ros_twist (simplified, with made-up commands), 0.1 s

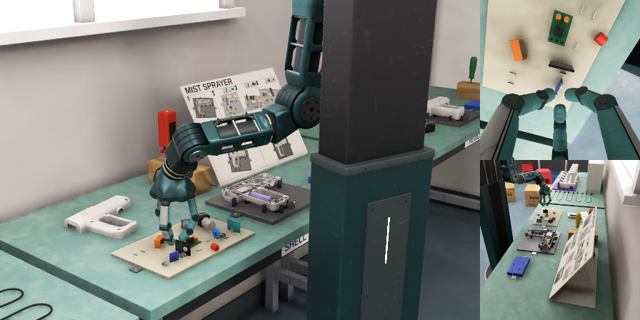R 171 305 71, 0 0 -100, -98 -18 0, 17, tips 0 -17 153, 14 8 153, -14 8 153. Base. Camera -1048 878 674, 81 -50 -30, -52 -85 0

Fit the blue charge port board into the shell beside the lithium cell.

twist: {linear: {x: 0.006, y: -0.003, z: -0.081}, angular: {x: 0.00, y: 0.00, z: 0.00}}
gripper: {position: 0.017}
thumb: {thumb_x: 0.000, thumb_y: 0.000, thumb_z: 0.000}
index: {index_x: 0.000, index_y: 0.000, index_z: 0.000}
middle: {middle_x: 0.000, middle_y: 0.000, middle_z: 0.000}
cmd_vel: {linear: {x: 0.000, y: 0.000}, angular: {z: 0.00}}
